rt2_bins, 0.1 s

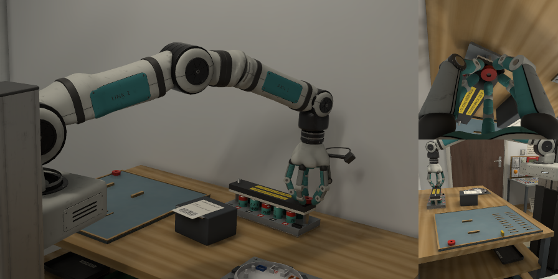R 704 -355 98, 0 0 -100, -73 68 0, 35, tips 0 -25 147, 25 -8 147, 15 21 146, -15 21 147, -24 -8 147. Base. Camera -782 -792 644, 87 43 -26, 45 -89 4

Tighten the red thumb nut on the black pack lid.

0 128 128 128 128 128 128 200 128 129 128 127 128 128 127 128 128 129 127 128 129 129 128 128 128 128
